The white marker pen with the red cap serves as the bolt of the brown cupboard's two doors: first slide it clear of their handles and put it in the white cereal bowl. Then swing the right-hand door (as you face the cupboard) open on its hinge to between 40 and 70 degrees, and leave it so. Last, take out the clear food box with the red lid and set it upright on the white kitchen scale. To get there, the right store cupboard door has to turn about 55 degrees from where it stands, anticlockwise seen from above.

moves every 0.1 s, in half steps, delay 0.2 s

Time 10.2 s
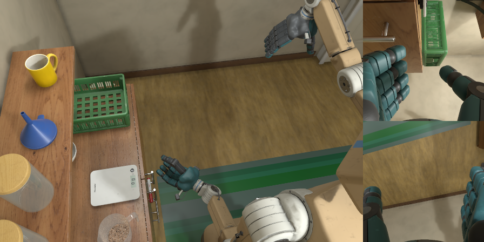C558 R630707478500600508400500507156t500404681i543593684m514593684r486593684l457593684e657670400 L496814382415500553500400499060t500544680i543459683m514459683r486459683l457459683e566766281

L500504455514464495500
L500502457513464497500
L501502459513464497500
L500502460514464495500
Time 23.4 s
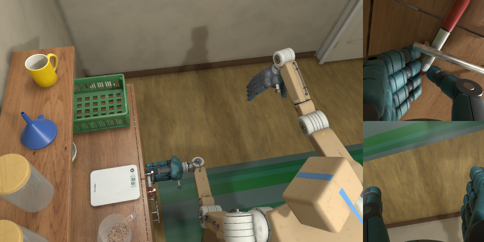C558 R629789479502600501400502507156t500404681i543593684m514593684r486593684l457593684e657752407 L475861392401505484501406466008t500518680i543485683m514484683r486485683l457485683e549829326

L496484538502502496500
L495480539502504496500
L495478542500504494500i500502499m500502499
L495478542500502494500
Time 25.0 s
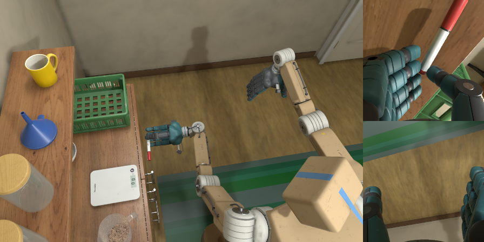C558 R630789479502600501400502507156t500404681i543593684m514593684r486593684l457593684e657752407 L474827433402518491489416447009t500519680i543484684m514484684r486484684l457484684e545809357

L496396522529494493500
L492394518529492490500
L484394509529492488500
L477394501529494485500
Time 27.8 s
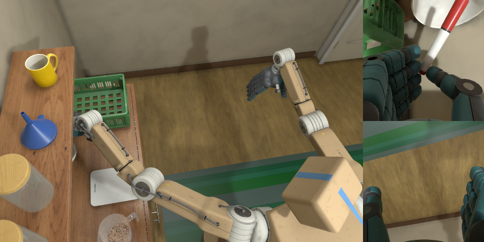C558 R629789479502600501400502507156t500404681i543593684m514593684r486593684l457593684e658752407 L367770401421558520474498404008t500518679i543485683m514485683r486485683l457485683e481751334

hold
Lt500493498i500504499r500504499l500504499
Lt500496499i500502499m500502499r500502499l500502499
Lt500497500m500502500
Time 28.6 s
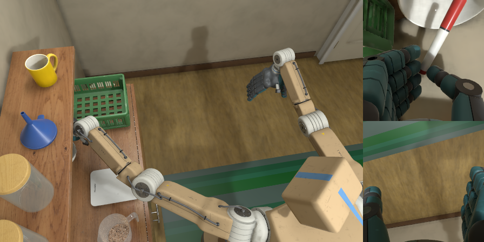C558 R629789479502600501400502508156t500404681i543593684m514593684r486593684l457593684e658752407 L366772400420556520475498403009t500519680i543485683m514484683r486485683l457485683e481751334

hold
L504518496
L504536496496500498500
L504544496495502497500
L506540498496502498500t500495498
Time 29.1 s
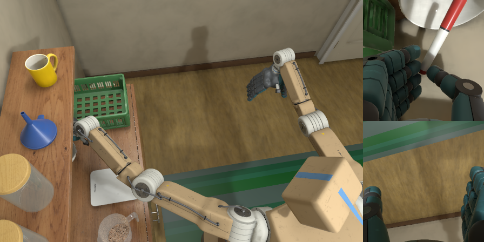C558 R630789479502600501400502508156t500404681i543593684m514593684r486593684l457593684e658752407 L366775400420557519475497403009t500519680i543485683m514484683r486485683l457485683e481753335

L505538493496500498500m500501500
L504534496
L504524499
L504518496
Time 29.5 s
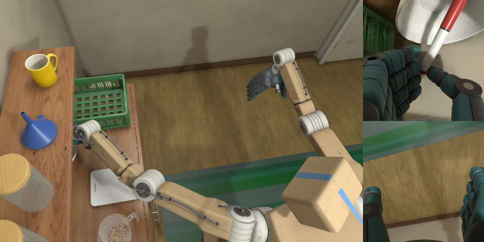C558 R629789479502600501400502507156t500404681i543593684m514593684r486593684l457593684e657752407 L366784400421559518474494404009t500519680i543484683m514484683r486485683l457485683e482755336

L504508496
hold
L504498496
hold
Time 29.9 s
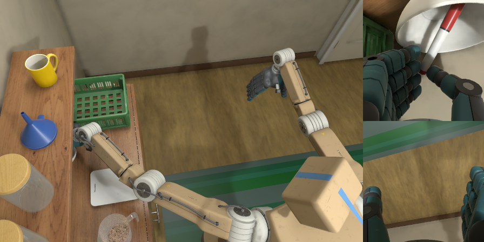C558 R629789479502600501400502508156t500404681i543593684m514593684r486593684l457593684e658752407 L366787400421559518474494404009t500519680i543484683m514484683r486484683l457484683e482756336

hold
hold
hold
L505496493
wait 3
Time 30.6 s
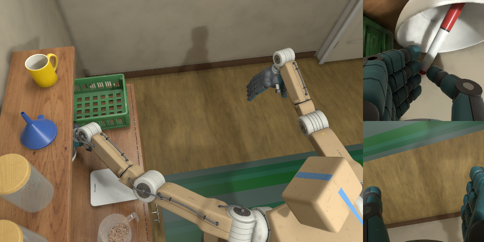C558 R629789479502600501400502508156t500404681i543593684m514593684r486593684l457593684e658752407 L366787399421559518474494404009t500519680i543484683m514484683r486484683l457484683e482757335

Lt500498499i500501500r500501500l500501500
Lt500501500i500501500m500501500r500501500l500501500
Li500499500m500499500r500499500l500499500
Lt500501500i500498500m500498500r500498500l500498500
Lt500502500i500497500m500497500r500497500l500497500
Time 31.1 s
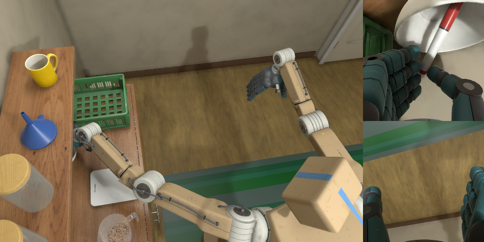C558 R629789479502600501400502508156t500404681i543593684m514593684r486593684l457593684e658752407 L366787399421559518474494404011t500520680i543484684m514484684r486484684l457484684e482757335

Lt500503500i500497500m500497500r500497500l500497500
Lt500509500i500491500m500491500r500491500l500491500
Lt500510500i500490500m500490500r500490500l500490500
Lt500508500
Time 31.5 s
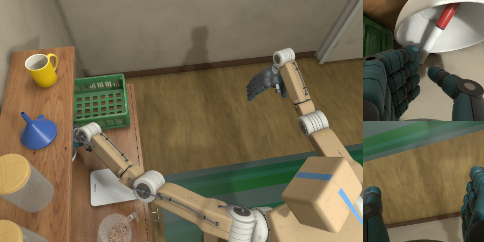C558 R629789479502600501400502508156t500404681i543593684m514593684r486593684l457593684e658752407 L366787399421559518474494404018t500523680i543480684m514480684r486480684l457480684e482757335

hold
hold
hold
hold
hold
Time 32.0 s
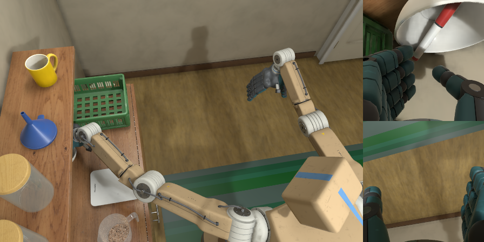C558 R629789479502600501400502507156t500404681i543593684m514593684r486593684l457593684e658752407 L366787399421559518474494404034t500531680i543472684m514472684r486472684l457472684e482757335

L504466496t500505500i500495500m500495500r500495500l500495500
L509430498499502499500t500511500i500489500m500489500r500489500l500489500
L535416504490506495500t500516500i500485500m500485500r500485500l500485500
L562424512479510492500t500519500i500483500m500483500r500483500l500483500
L580434517475514493500t500520500i500482500m500482500r500482500l500482500
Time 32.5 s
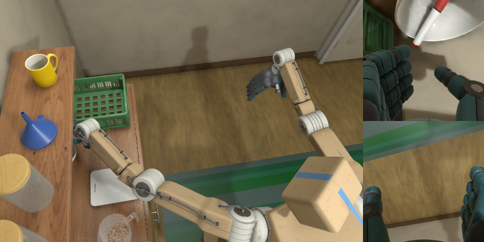C558 R629789479502600501400502508156t500404681i543593684m514593684r486593684l457593684e658752407 L369775400423561518471492405051t500539681i543462684m514462684r486462684l457462684e481752335

L589442522475516493500t500521500i500481500m500481500r500481500l500481500
L596454524475518493500
L599462527478518493500
L603474529479518495500
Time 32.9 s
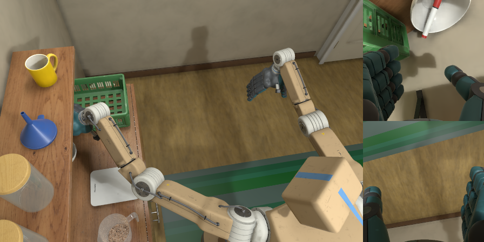C558 R629789479502600501400502507156t500404681i543593684m514593684r486593684l457593684e657752407 L387761405428567515459476412092t500559681i543441684m514441684r486441684l457441684e482751336

L604484530480520496500
L606496532480520496500
L606506532482520498500
L606514532486520499500
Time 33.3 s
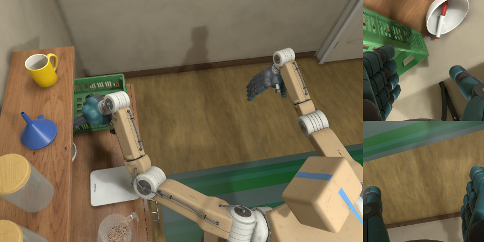C558 R629789479502600501400502508156t500404681i543593684m514593684r486593684l457593684e657752407 L410757412432571516446465424099t500564681i543439684m514439684r486439684l457439684e483754338

L604522530486520499500
L603530532489520499500
L603536532492520499500
L599544527493520498500
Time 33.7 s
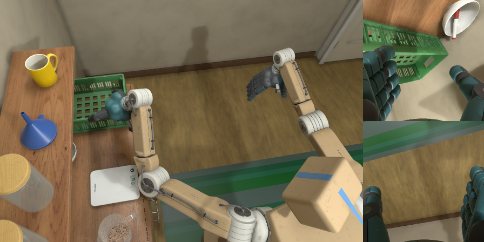C558 R629789479502600501400502508156t500404681i543593684m514593684r486593684l457593684e657752407 L432760420434573519435458437100t500564681i543439684m514439684r486439684l457439684e487762342

L598550526496520496500
L596554524499518496500
L596556521500516497500
L595560517502516496500
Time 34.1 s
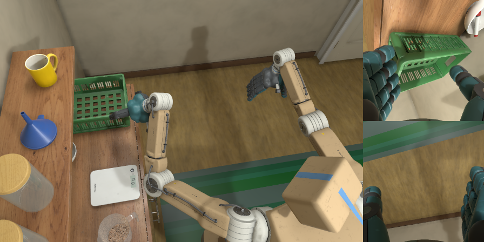C558 R629789479502600501400502508156t500404681i543593684m514593684r486593684l457593684e657752407 L453770426438574527426456448100t500564681i543439684m514439684r486439684l457439684e492773344

L593564514503516495500
L590568511506514492500
L589570507508512491500
L586570501509510489500
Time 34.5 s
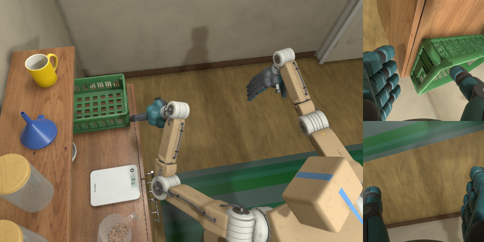C558 R629789479502600501400502508156t500404681i543593684m514593684r486593684l457593684e657752407 L473783430443574536420460456100t500564681i543439684m514439684r486439684l457439684e499787344

L585572497508508488500
L581574489509504486500
L576578483512500484500
L570582473511496482500
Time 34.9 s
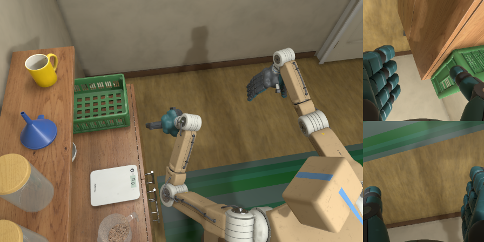C558 R630789479502600501400502508156t500404681i543593684m514593684r486593684l457593684e657752407 L492799429452576544415470457100t500564681i543439684m514439684r486439684l457439684e509803339

L560582465511494482500
L550584453511488482500
L535584443508484482500
L519582435504480486500
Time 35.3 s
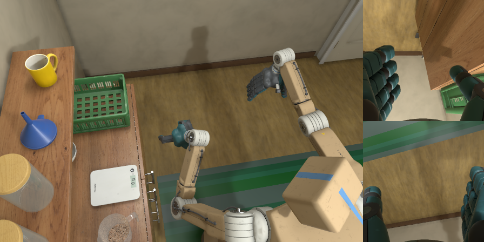C558 R630789479502600501400502508156t500404681i543593684m514593684r486593684l457593684e657752407 L505817422459577549415486450100t500564681i543439684m514439684r486439684l457439684e521819327

L506578428501476489500
L495572425498474491500
L485568420495474497500
L477562416492476499500
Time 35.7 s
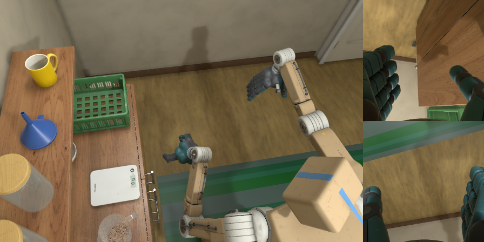C558 R630789479502600501400502508156t500404681i543593684m514593684r486593684l457593684e657752407 L507834406457580542424494435100t500564681i543439684m514439684r486439684l457439684e529828310

L472556415490476501500
L467552412488474505500
L469542417487478506500
L482524449490488504500
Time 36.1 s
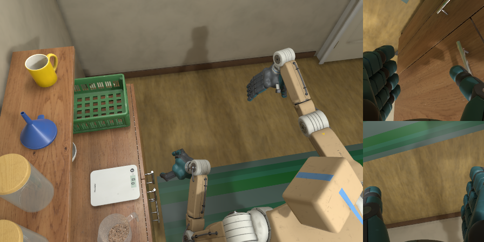C558 R630789479502600501400502508156t500404681i543593684m514593684r486593684l457593684e657752407 L501847387449582528438488422100t500564681i543439684m514439684r486439684l457439684e532830294

L493508483
hold
L503500500500498500500
hold
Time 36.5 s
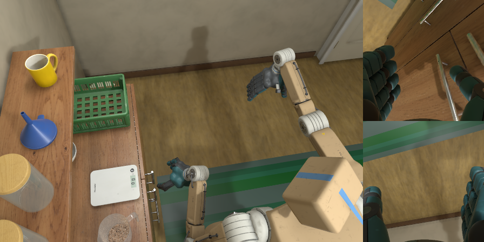C558 R630789479502600501400502508156t500404681i543593684m514593684r486593684l457593684e657752407 L498850380447582522442484420100t500564681i543439684m514439684r486439684l457439684e531830290

L501500499
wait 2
L500502500
L497502503
hold
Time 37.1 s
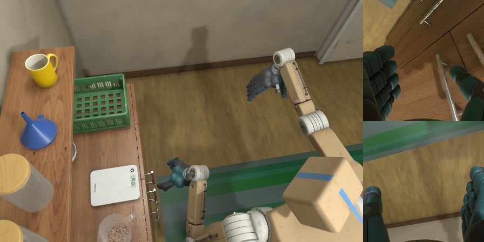C558 R630789479502600501400502507156t500404681i543593684m514593684r486593684l457593684e657752407 L498850380447582522443484419100t500564681i543439684m514439684r486439684l457439684e532830290

hold
hold
L480504496
L458506495
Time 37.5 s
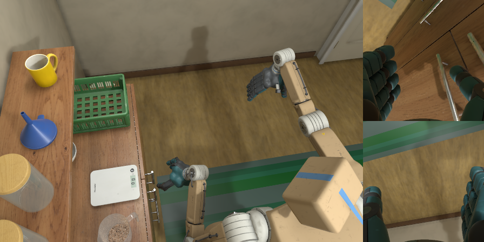C558 R630789479502600501400502508156t500404681i543593684m514593684r486593684l457593684e657752407 L498850380447582522443484419100t500564681i543439684m514439684r486439684l457439684e531830291

L452508497
L459506505
L472504514
L485500522
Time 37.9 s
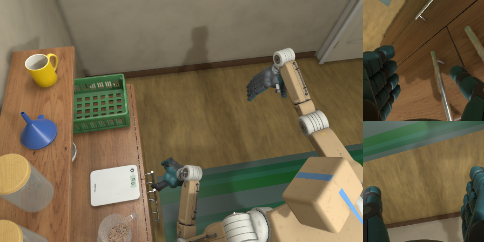C558 R630789479502600501400502508156t500404681i543593684m514593684r486593684l457593684e657752407 L488852380447582521443484419100t500564681i543439684m514439684r486439684l457439684e519824288

L492498524
L494498524
L497500521
L503500519
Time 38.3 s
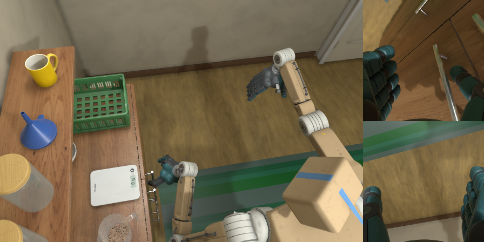C558 R629789479502600501400502507156t500404681i543593684m514593684r486593684l457593684e657752407 L485852386447582521443484419100t500564681i543439684m514439684r486439684l457439684e517823293

L516500515
L529500512
L536500511
L536500511t500497500
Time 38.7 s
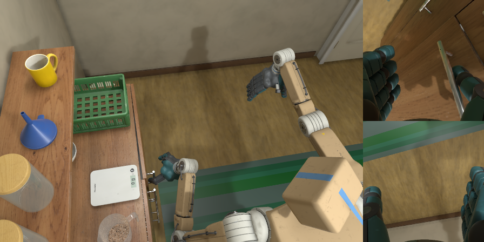C558 R629789479502600501400502507156t500404681i543593684m514593684r486593684l457593684e657752407 L488852389447582521443484419102t500567680i543439684m514439684r486439684l457439684e521825297

L536500511
L536500511t500496500
L536500511
L533500510t500496500
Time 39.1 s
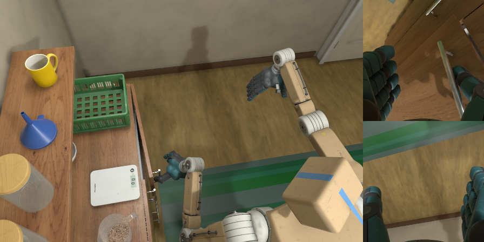C558 R630789479502600501400502508156t500404681i543593684m514593684r486593684l457593684e657752407 L495852391447582522443484419102t500566680i543439684m514439684r486439684l457439684e530829301

L531500510
L531500510
L531500510
L531500510t500497500
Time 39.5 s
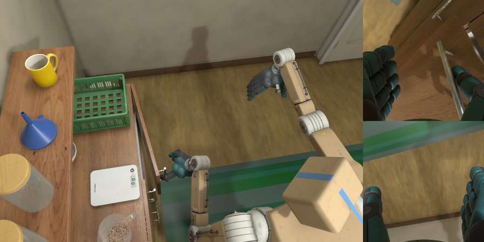C558 R630789479502600501400502508156t500404681i543593684m514593684r486593684l457593684e657752407 L502852394447582522443484419100t500565680i543439684m514439684r486439684l457439684e540832304

L528500510
L528500507
L526500493t500500501
L525498477t500501501
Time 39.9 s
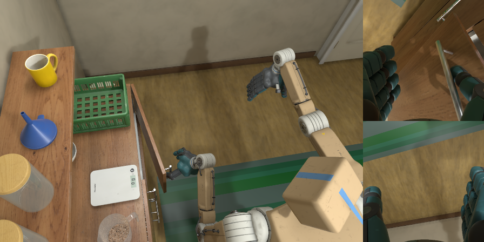C558 R630789479502600501400502508156t500404681i543593684m514593684r486593684l457593684e657752407 L508852396447582522443484419098t500563680i543439684m514439684r486439684l457439684e549833307

L522498467t500502500
L523494469503498500500
L539478492509490495500
L552460523516482488500
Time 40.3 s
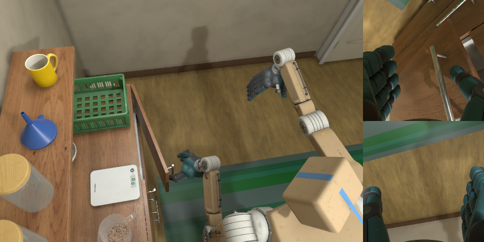C558 R630789479502600501400502508156t500404681i543593684m514593684r486593684l457593684e657752407 L514851390447582522443485419099t500564681i543439684m514439684r486439684l457439684e558835303

L545446548516484488500
L526436562515492492500
L504434571513500497500
L487434573511506501500
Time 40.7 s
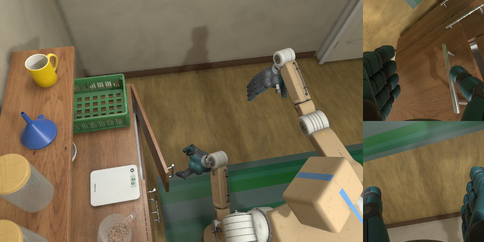C558 R630789479502600501400502507156t500404681i543593684m514593684r486593684l457593684e657752407 L522839400450583527451499413100t500564680i543439684m514439684r486439684l457439684e564833315

L470436569508510503500
L461438564505512506500
L451438559502514509500
L446440553501514507500
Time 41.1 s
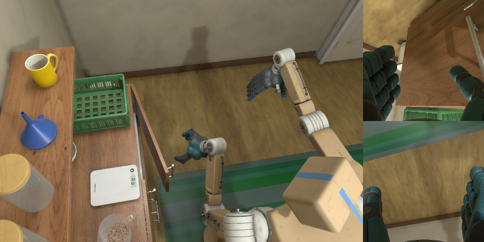C558 R630789479502600501400502507156t500404681i543593684m514593684r486593684l457593684e657752407 L517825416450579535446503416100t500564680i543439684m514439684r486439684l457439684e548827331

L436442549498512504500
L428446542496512504500
L419450535494512502500
L412460525492510499500
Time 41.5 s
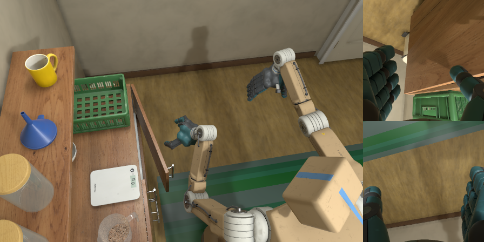C558 R630789479502600501400502508156t500404681i543593684m514593684r486593684l457593684e657752407 L502812427450578537438498421100t500564680i543439684m514439684r486439684l457439684e526814341

L407482513489508491500
L412502503490508485500
L445506498495504488500
L483504496
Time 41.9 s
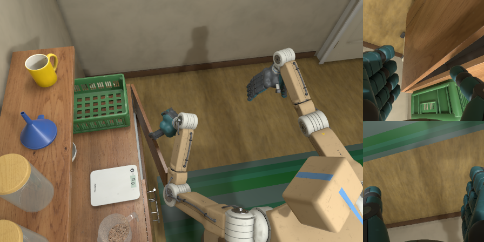C558 R629789479502600501400502507156t500404681i543593684m514593684r486593684l457593684e657752407 L482808431457584533433495426100t500564680i543439684m514439684r486439684l457439684e505798341

hold
hold
hold
hold
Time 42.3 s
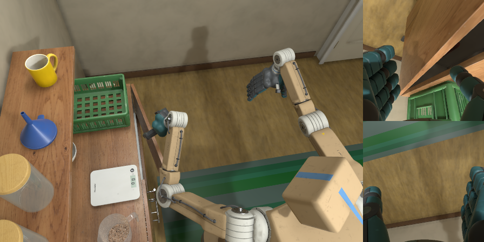C558 R629789479502600501400502507156t500404681i543593684m514593684r486593684l457593684e657752407 L480808431459585534433497426100t500564680i543439684m514439684r486439684l457439684e502796339

hold
L504502499
hold
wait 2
L504526499
